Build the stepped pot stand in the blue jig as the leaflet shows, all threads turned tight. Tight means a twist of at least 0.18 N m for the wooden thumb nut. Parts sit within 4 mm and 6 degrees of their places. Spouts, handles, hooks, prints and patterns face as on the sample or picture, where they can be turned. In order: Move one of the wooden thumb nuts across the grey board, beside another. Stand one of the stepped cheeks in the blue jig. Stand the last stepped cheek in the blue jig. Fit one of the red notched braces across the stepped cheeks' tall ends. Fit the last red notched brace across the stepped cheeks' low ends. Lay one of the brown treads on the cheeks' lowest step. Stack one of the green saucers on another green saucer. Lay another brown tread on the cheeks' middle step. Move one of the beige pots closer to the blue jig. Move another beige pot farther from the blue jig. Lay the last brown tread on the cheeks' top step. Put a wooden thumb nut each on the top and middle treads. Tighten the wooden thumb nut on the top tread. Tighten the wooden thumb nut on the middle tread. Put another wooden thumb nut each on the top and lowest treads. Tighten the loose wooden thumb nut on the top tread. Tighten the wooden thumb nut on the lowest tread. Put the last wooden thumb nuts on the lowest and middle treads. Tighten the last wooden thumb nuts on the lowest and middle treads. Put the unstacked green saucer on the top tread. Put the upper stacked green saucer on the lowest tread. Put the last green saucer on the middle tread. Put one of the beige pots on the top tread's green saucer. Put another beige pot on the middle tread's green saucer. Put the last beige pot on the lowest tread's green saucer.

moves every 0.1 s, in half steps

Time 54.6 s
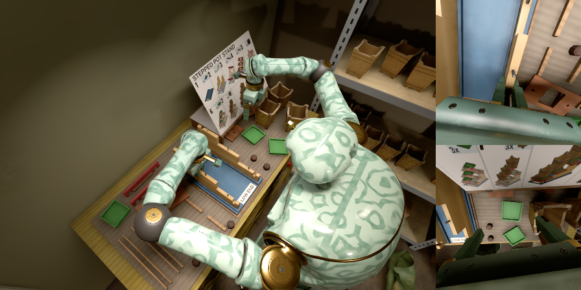C554 R529681428500600500547500588110e597647445 L473706365500600501439501421014e454640296

L500502500
hold
hold
L500502500500500500527
hold
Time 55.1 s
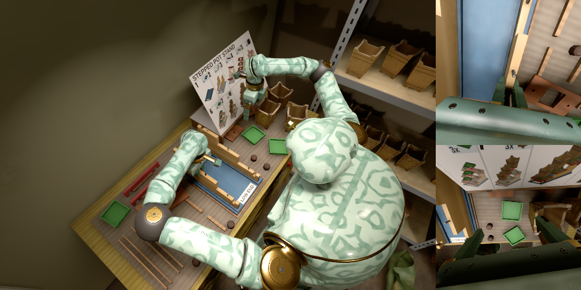C554 R529681428500600500547500588110e597647445 L473706365500600501439500421019e454640296

hold
hold
hold
hold
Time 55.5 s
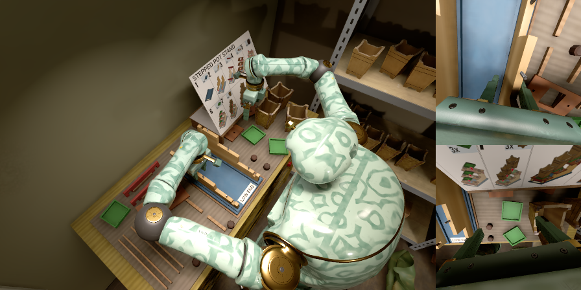C554 R529681428500600500547500588110e597647445 L473707365500600501439500421041e454640296

L502486498
L502470498
L500446498
L498426500500502500495
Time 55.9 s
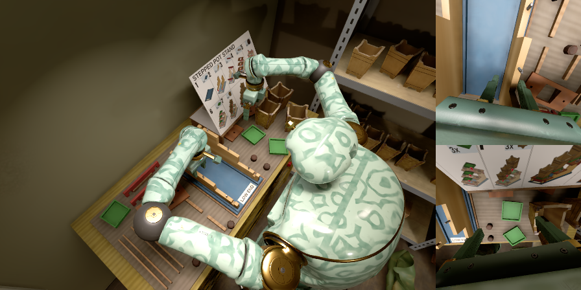C554 R529681428500600500547500588110e597647445 L473701365500600501439500421041e454637296

L494408500500512500500
L484404497500526500500
L450432493500546500500
L418468490500566500500
